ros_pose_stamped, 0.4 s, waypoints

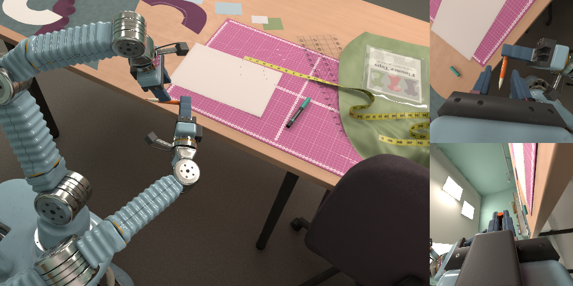R 238 545 834, -48 87 11, -17 3 -98, 11. L 195 512 895, 13 33 -93, 49 -84 -23, 43. Camera 585 -57 1608, -22 54 -81, 88 46 7
right_pose: {position: {x: 0.2378, y: 0.5448, z: 0.8340}, orientation: {x: -0.655, y: -0.122, z: 0.235, w: 0.708}}
right_gripper: {position: 0.0106}
left_pose: {position: {x: 0.1952, y: 0.5119, z: 0.8948}, orientation: {x: -0.953, y: -0.241, z: -0.104, w: 0.149}}
left_gripper: {position: 0.0430}

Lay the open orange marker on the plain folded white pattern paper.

right_pose: {position: {x: 0.2375, y: 0.5448, z: 0.8341}, orientation: {x: -0.655, y: -0.123, z: 0.235, w: 0.708}}
right_gripper: {position: 0.0005}
left_pose: {position: {x: 0.2008, y: 0.5069, z: 0.8964}, orientation: {x: -0.958, y: -0.225, z: -0.103, w: 0.146}}
